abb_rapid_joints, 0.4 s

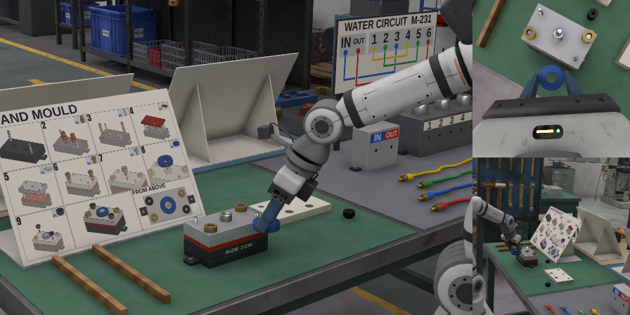R joints -31 -17 134 -1 36 1, 377 188 91, 40 23 -89, 50 -87 0, 51. Torso joints 261. Base. Camera -574 1113 624, 71 -63 -30, -66 -75 1
MoveAbsJ [-30.8,-16.8,133.7,-0.5,36.0,1.5], vmax, fine, tool0;
g_MoveTo 50.8;
Set_torso [261.5];
Set_base [0.0,0.0,0.0];

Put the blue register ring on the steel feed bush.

MoveAbsJ [-28.0,-8.3,120.0,0.3,41.3,0.0], vmax, fine, tool0;
g_MoveTo 40.8;
Set_base [0.2,0.0,0.0];
